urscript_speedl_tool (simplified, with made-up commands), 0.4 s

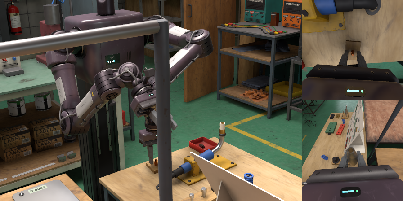R 34 481 1104, 54 59 -60, -74 0 -67, 25. L -10 720 1357, 0 100 0, -91 0 -42, 27. Base. Camera 756, -1 34 94, 100 4 0

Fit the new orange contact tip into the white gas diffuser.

right: speedl(in_tool([0.000, 0.000, 0.000, 0.00, 0.00, 0.00]), a=5)
right: rq_move(255)
left: speedl(in_tool([-0.001, 0.000, 0.022, 0.00, -0.01, 0.00]), a=5)
left: rq_move(255)
set_base([0.000, 0.000, 0.000])
